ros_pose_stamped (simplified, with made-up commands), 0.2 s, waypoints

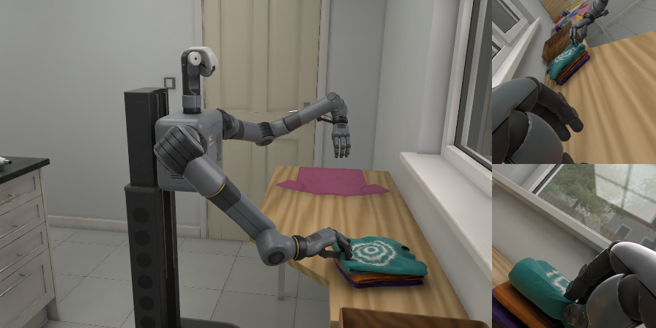R 559 -295 67, 64 33 -69, 61 32 72, 0, tips 17 46 120, 24 58 125, 6 58 125, -13 51 122. L 568 373 198, 2 -18 -98, -12 98 -18, 36, tips 16 -21 123, 26 -73 125, 6 -73 124, -15 -73 121. Base. Camera 476 -1389 614, -16 95 -26, 99 17 0
right_pose: {position: {x: 0.5586, y: -0.2949, z: 0.0668}, orientation: {x: 0.477, y: 0.786, z: 0.334, w: 0.207}}
right_gripper: {position: 0.0000}
right_thumb: {thumb_x: 0.0168, thumb_y: 0.0459, thumb_z: 0.1203}
right_index: {index_x: 0.0245, index_y: 0.0583, index_z: 0.1250}
right_middle: {middle_x: 0.0056, middle_y: 0.0581, middle_z: 0.1249}
right_ring: {ring_x: -0.0129, ring_y: 0.0510, ring_z: 0.1215}
left_pose: {position: {x: 0.5684, y: 0.3732, z: 0.1979}, orientation: {x: -0.061, y: 0.994, z: -0.089, w: 0.006}}
left_gripper: {position: 0.0357}
left_thumb: {thumb_x: 0.0163, thumb_y: -0.0207, thumb_z: 0.1235}
left_index: {index_x: 0.0259, index_y: -0.0727, index_z: 0.1245}
left_middle: {middle_x: 0.0056, middle_y: -0.0731, middle_z: 0.1244}
left_ring: {ring_x: -0.0149, ring_y: -0.0730, ring_z: 0.1212}
base: {forward: 0.0000, left: 0.0000, turn_left: 0.000}

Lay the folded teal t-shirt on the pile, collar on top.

right_pose: {position: {x: 0.5562, y: -0.2948, z: 0.0659}, orientation: {x: 0.478, y: 0.785, z: 0.334, w: 0.208}}
right_thumb: {thumb_x: 0.0222, thumb_y: 0.0744, thumb_z: 0.1036}
right_index: {index_x: 0.0225, index_y: 0.0333, index_z: 0.1130}
right_middle: {middle_x: 0.0056, middle_y: 0.0448, middle_z: 0.1185}
right_ring: {ring_x: -0.0131, ring_y: 0.0515, ring_z: 0.1213}
left_pose: {position: {x: 0.5684, y: 0.3733, z: 0.1979}, orientation: {x: -0.061, y: 0.994, z: -0.089, w: 0.006}}
left_gripper: {position: 0.0356}
left_thumb: {thumb_x: 0.0163, thumb_y: -0.0205, thumb_z: 0.1235}
left_index: {index_x: 0.0258, index_y: -0.0728, index_z: 0.1245}
left_middle: {middle_x: 0.0056, middle_y: -0.0725, middle_z: 0.1244}
left_ring: {ring_x: -0.0148, ring_y: -0.0731, ring_z: 0.1212}
